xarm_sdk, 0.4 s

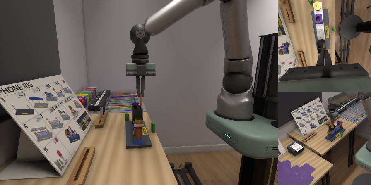R 487 54 1001, 0 0 -100, -100 0 0, 3. Base. Camera 548 654 1129, -9 -98 -20, -100 9 -1
arm.set_servo_cartesian([487.4, 54.2, 1001.1, 179.9, -0.1, -89.9])
arm.set_gripper_position(23)
base.move(0.0, 0.0, 0.0)

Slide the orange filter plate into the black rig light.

arm.set_servo_cartesian([487.5, 54.3, 990.8, 179.9, -0.1, -89.3])
arm.set_gripper_position(26)
base.move(0.0, 0.1, 0.0)
